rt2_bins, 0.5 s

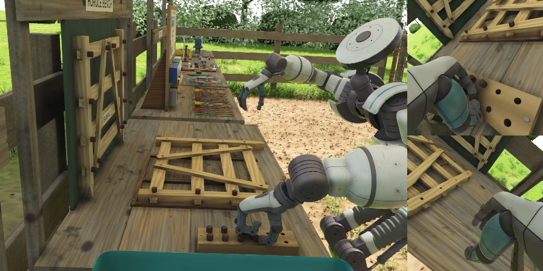R 528 -424 159, -1 0 -100, 98 17 -1, 52, tips 21 22 153, 30 94 155, 5 94 155. L 656 634 32, 2 -1 -100, -83 55 -3, 3, tips 24 -40 133, 27 -72 135, 9 -54 87. Base. Camera 834 1540 588, -3 -96 -29, -100 2 5

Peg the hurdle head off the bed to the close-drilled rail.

0 128 128 128 128 128 128 144 128 128 128 128 128 128 128 128 128 128 128 155 128 128 128 255 128 128 128 128 128 128 128 127 125 128 128 128
